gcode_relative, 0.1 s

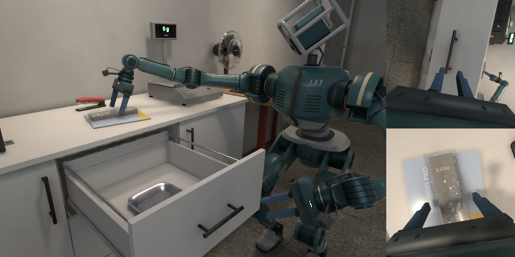R 582 -603 274, 34 -11 -93, -14 -99 7, 101. L 585 158 145, 34 -83 -45, -1 -48 88, 29. Camera 1128 421 566, -67 -67 -33, -71 71 0

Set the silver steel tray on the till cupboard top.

T1 G91 G1 X0.0 Y0.2 Z12.6
T2 G91 G1 X0.0 Y0.0 Z12.6
